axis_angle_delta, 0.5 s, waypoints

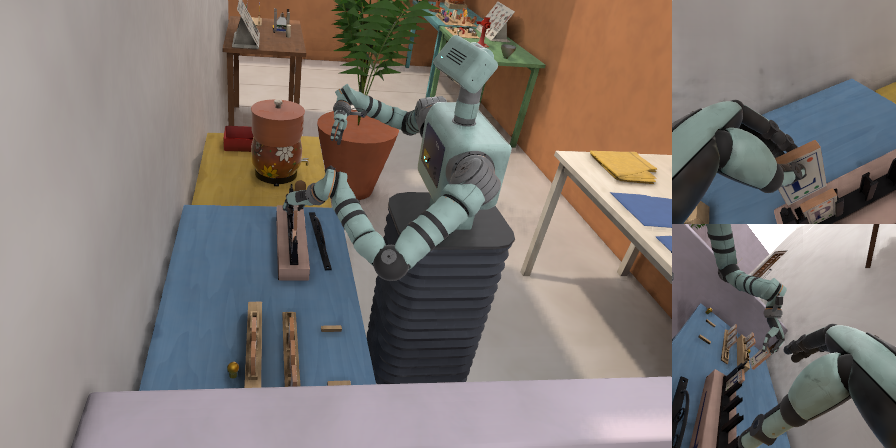R 314 -316 322, 18 50 -85, 28 80 53, 81, tips 13 -10 103, 18 89 104, 3 90 105. L 477 7 241, 0 -52 -86, -100 0 0, 6, tips 13 -28 104, 19 -47 106, 3 -47 106. Base. Camera 595 1384 1113, -15 -82 -55, -99 12 9

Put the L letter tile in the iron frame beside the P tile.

right position: 0.0 0.0 0.0; thumb: 0.0 0.0 0.0; index: 0.0 0.0 0.0; middle: 0.0 0.0 0.0
left position: -0.6 -7.2 -4.0; rotation: -0.90 -0.44 0.00 0.2; gripper: 0.0; thumb: 0.1 -1.4 -0.4; index: -0.1 0.9 -0.3; middle: 0.0 0.6 -0.2
base: 0.0 0.0 0.0
